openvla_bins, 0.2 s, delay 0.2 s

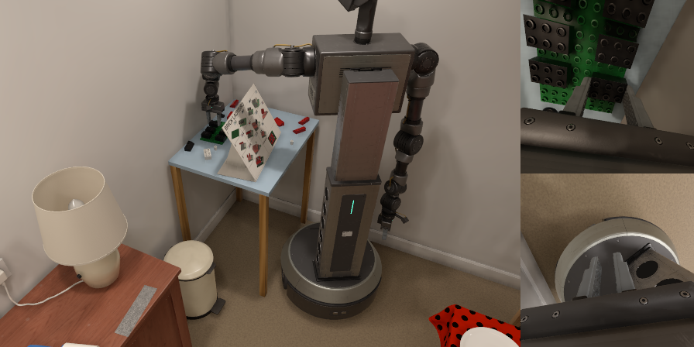R 630 315 2124, 1 87 50, -38 47 -80, 20. L -245 -273 2235, 0 78 63, -94 -22 27, 46. Base. Camera 2042, 0 -77 -63

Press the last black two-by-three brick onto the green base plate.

128 128 128 128 128 128 45 128 128 128 128 128 128 84 128 128 128
